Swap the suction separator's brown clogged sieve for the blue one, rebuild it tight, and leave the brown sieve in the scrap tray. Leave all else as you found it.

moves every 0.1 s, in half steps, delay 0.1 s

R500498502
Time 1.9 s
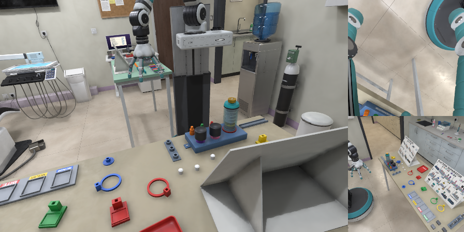C529 R458565476500600500599500512158t500410647i585472647m553573647r447573647l415472647e500425529

R500492502
R500480502e500482500
R500464502e500464500
R500452502e500456502
R500448502e503456505
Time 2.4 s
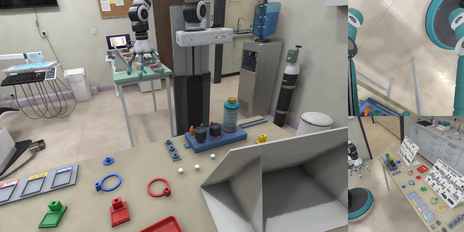C529 R458559476500600500599500512158t500410647i585472647m553573647r447573647l415472647e500421529

R500456502e502458502
R500464502e497462497
R500476502e494470493
hold
hold
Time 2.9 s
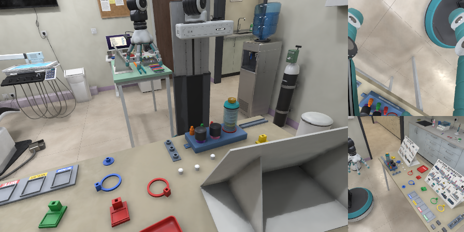C529 R458550476500600500599500512158t500410647i585472647m553573647r447573647l415472647e500410529

hold
hold
hold
B501499500
B506494500
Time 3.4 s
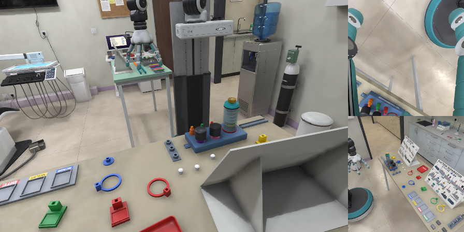C529 R458550476500600500599500512158t500410647i585472647m553573647r447573647l415472647e500410529

B512486500
R497502497 B519478500
B525470500
B531464500
B535459500
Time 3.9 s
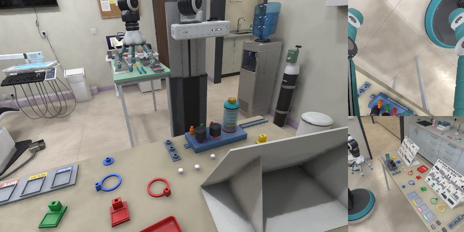C529 R449550466500600500599500512158t500410647i585472647m553573647r447573647l415472647e492410520

B539455500
B541452500
B543450499
B544450499
B543450500
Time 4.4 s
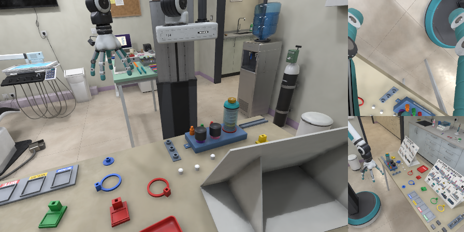C529 R425550440500600500599500512158t500410647i585472647m553573647r447573647l415472647e470410495

B541452500
B539455500
B536459500
B531464500
B525471500
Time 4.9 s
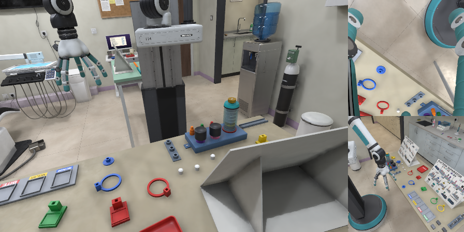C529 R403550416500600500599500512158t500410647i585472647m553573647r447573647l415472647e447410470

B519478500
B513485500
B506493500
hold
hold
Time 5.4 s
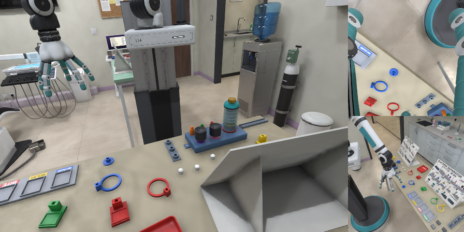C529 R395550407500600500599500512158t500410647i585472647m553573647r447573647l415472647e438410460

hold
hold
hold
hold
hold
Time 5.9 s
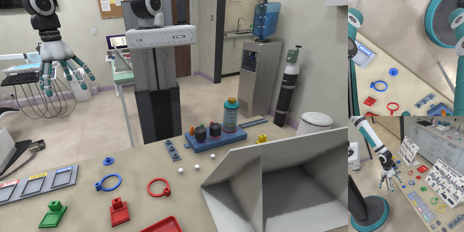C529 R395550408500600500599500512158t500410647i585472647m553573647r447573647l415472647e437410460

R530498506500506500500t500502500i498501500m499498500r501498500l502501500
R564498510500512500500t500505500i495502500m497496500r503496500l505502500
R595498514500516500500t500508500i492503500m495493500r505493500l508503500
R616498515500518500500t500510500i491503500m494492500r506492500l509503500
R624498515500518500500t500510500i490503500m494492500r506492500l510503500
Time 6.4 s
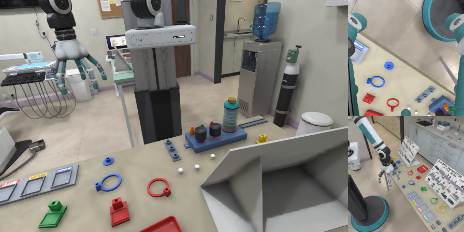C529 R411550409500600500600500502149t500417647i578475647m549567647r451567647l422475647e443408462

R624498515500516500500t500507500i490503500m494492500r506492500l510503500
R622500516500514498500t500506500i490503500m494492500r506492500l510503500
R623500518500510498500t500505500i490503500m494491500r506491500l510503500
R624498515500508498500t500506500i490503500m494491500r506491500l510503500
R624498515500506498500t500507500i490503500m494491500r507491500l510503500
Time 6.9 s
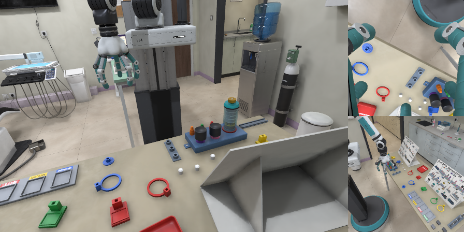C529 R445550413499600500599501489120t500429647i563479647m539554647r461554647l437479647e458403467

R624500515500506498500t500508500i489504500m493491500r507491500l511504500
R622500516t500508500i489504500m493491500r507491500l511504500
R622498516499502496500t500509500i489504500m493491500r507491500l511504500
R624498515499504496500t500509500i495501500m497496500r503496500l505501500
R624500515t500508500i495501500m497496500r503496500l505501500
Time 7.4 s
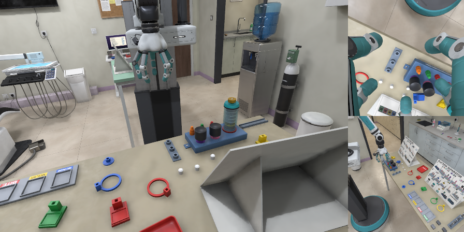C529 R480550416499600500599501484090t500442647i548485647m530541647r471540647l452485647e469401471

R624500513502504498500t500509500i496501500m497497500r502497500l504501500
R624498513502506498500t500505500
R624498513501508496500t500506500
R622500516501512496500t500503499i496502499m497496499r503496499l504502499
R622500516499514496500t500507498i490503497m494491497r506491497l510503497
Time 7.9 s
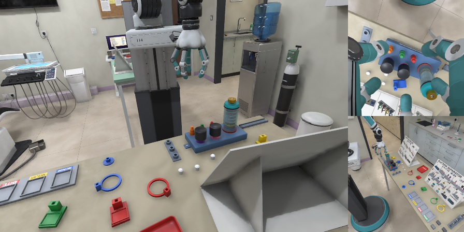C529 R514550420499600500598501478077t500453647i543486647m527537647r473537647l457486647e481403469

R624498513500516498500t500501500i501500500m501500500r500500499l499500500
R620498512502516498500r498503501
R599498511502514498500
R572498509500512498500i502499500
R538498506500508498500
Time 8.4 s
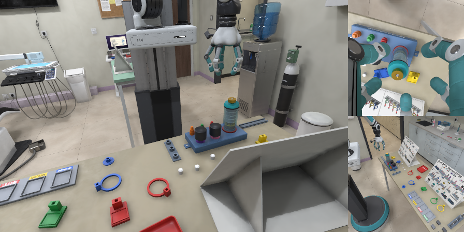C529 R545550423499600500593501464074t500454647i543486647m527536647r474536647l457486647e496408467

R511498502
hold
R498498500
hold
hold
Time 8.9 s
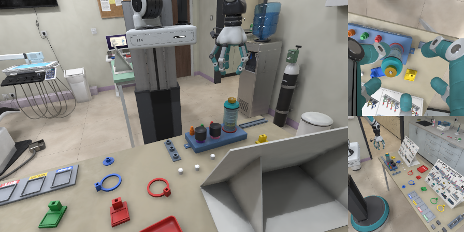C529 R548550423499600500593501462075t500454647i543486646m527536647r473537647l457486647e499409466

R496498501
R494496501
hold
hold
hold
R497502497500524500500t500504500i497501500m497497500r502497500l504501500
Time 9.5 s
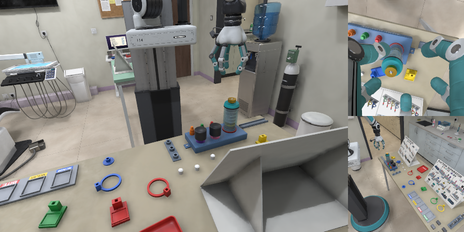C529 R548550423500600500593500462075t500454647i543486646m527536647r473537647l457486647e498409467

R498504490500552498500t500507500i494502500m495494500r505494500l507502500
R497506486500576498500t500510500i491503500m494492500r506491500l510503500
R496508482500594500500t500511500i489504500m493491500r507490500l511504500
R496510480500604500500t500511500i489504500m493491500r507490500l511504500
R496512480500606500500t500505500i495502500m497495500r504495500l505502500
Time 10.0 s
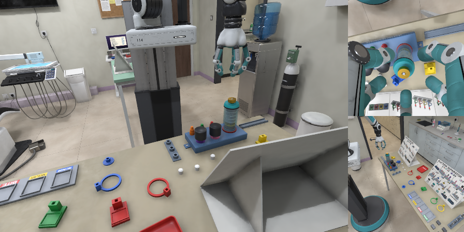C529 R548552420500600500559500420055t500465647i535489647m521529647r479528647l466489647e499410464

R494510483500606500500t500505500i495501500m497496500r503496500l505501500
R494510483500606500500t500503499i496501499m497496498r503496498l504501498
R496510480498606500500t500509497i489504496m493490495r508490495l512504495
R496510480498606500500t500501500i498501500m500499500r500500499l501500500
R496510482500606498500r498503501
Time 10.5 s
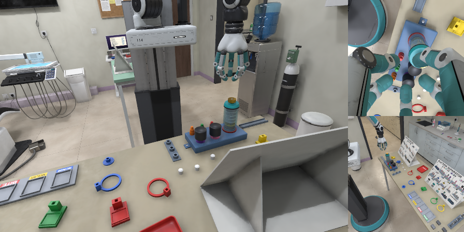C529 R547555414499600500463500407033t500474646i525492645m514520645r486519645l476492645e501413460

R496510482500606498500
R494510483500606500500i502499501
R494510483500606500500
R497512484498604500500
R497516488498596500500
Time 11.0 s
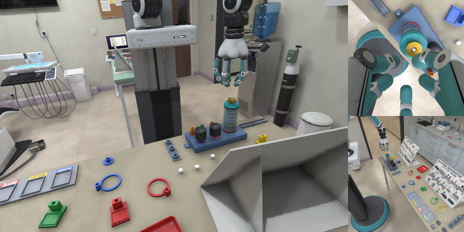C529 R546559409500600501402500482037t500473647i525492647m516521647r484522646l475491647e502416455

R496526491500564500500
R496534493500528500500
R497524497
hold
hold
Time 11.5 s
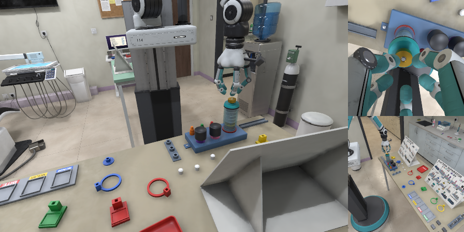C529 R546566406500600501405499531037t500473647i525492647m516521647r484522646l475491647e505421451

hold
R496498501
hold
hold
R496498501
hold
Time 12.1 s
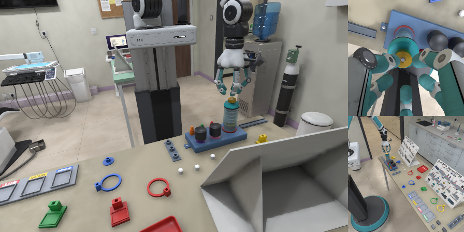C529 R546566406500600500405500531037t500473647i525492647m516521647r484522646l475491647e505421451

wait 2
R498500502
R500504500
R502506500
R502506500
R502506500
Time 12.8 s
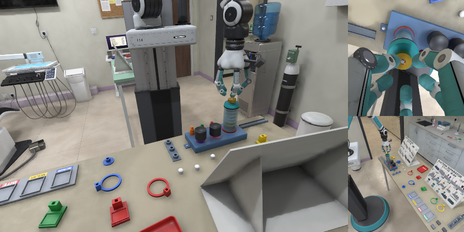C529 R546567405500600500405500531037t500473647i525492647m516521647r484522646l475491647e506421450

R502508500
R502508502
R502506502
R502506500
R498508500
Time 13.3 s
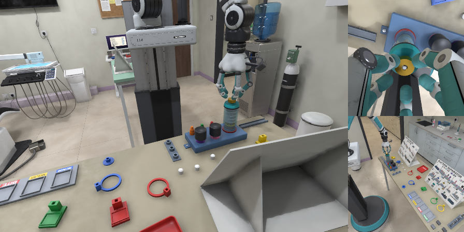C529 R547569405500600500405500531037t500473647i525492647m516521647r484522646l475491647e507423449

R497510503
R498510502
R498510502
R498508500
R498508500
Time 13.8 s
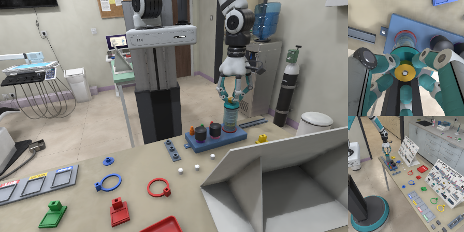C529 R548572405500600500405500531037t500473647i525492647m516521647r484522646l475491647e509425447

R497508503
R497510503
R498510502
R498508500
R496498501
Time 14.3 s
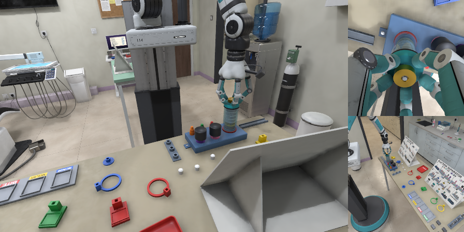C529 R548575405500600500405500531037t500473647i526492647m516521647r484522646l475492646e510427446

hold
hold
hold
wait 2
R498498500500498500500t500502500i497501500m498498500r501499501l501501501
R498498500500496500500t500505500i495502500m497496500r502497500l504502500
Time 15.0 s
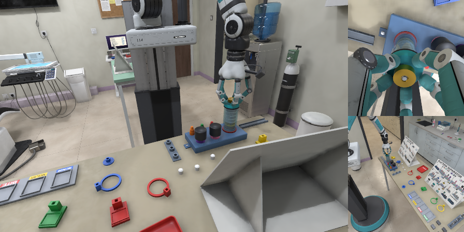C529 R547575405500600501405500531038t500473647i526492647m516522647r484522646l475491646e510427446

Rt500505500i495502500m497496500r503496500l505502500
R496498501t500499500i499500500m499500500r500499500l505502500
Rt500503498i493503496m496494496r503495497l506502497
R497498503500498498500t500506497i490504495m494491495r505493496l509503495
Rt500508497i488504494m494491495r506492495l511503494
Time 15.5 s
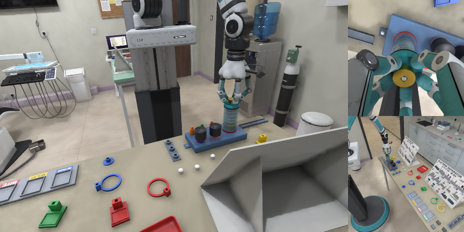C529 R548575405500600501404500529028t500477646i521493646m512517645r487518645l478493647e510427446

R498496500498492500500t500508497i491503496m495493496r505493496l511503495
R498494500498456500500t500508496m495493496r506492496l511504494
R497496503500418500500
R497496503500402500500i491501496
R497496503500398500500t500509495i489502494m494491495r507491494l513505493
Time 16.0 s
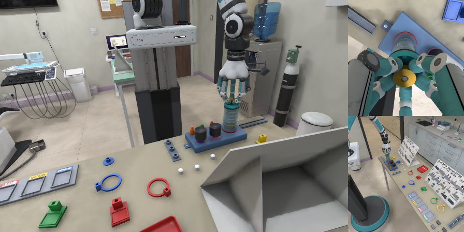C529 R548575405500600500401500487024t500479646i519495645m511515644r488516645l479493646e510427446

R497496503500396500500t500511495i487503493m492490494r508490493l515505492
R497496503500396500500t500512494i486504492m492489493r508489492l516505491
R495496503500398500500r508489493
R495496503500398500500m491489493
R494496501500398502500l515505492
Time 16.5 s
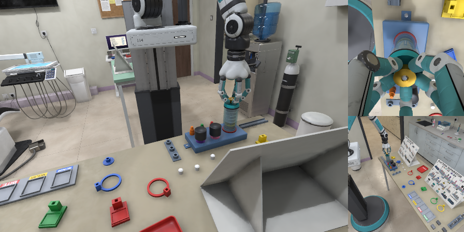C529 R548575405500600500455500411024t500479646i518494645m511515645r489516645l480493646e510427446

R494496501500398502500
R494496501500398500500
R492496502500398500500
R492496502500396500500
R494496501500396502500
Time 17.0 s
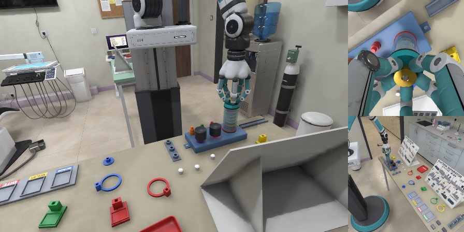C529 R548575405500600500548500413024t500479646i519494645m512515645r489516645l480494645e510427447

R494496499500398502500i485504491m490489491r506488493
R494496499500398500500
R494496499500398500500m489488491l514503493
R494494499498398500500
R493494497498396500500
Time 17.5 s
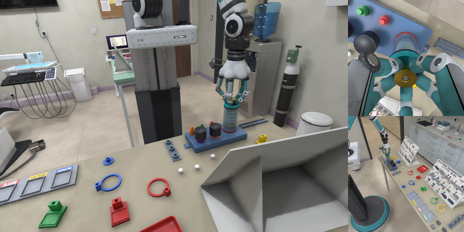C529 R548575405500600500600500491024t500480645i519495645m511516645r488517645l480494646e510427446

R495496497500396500500
R495496497500398500500
R495494497500398500500
R495494497498398500500t500510495i486501493r508486492
R497496497498398500500
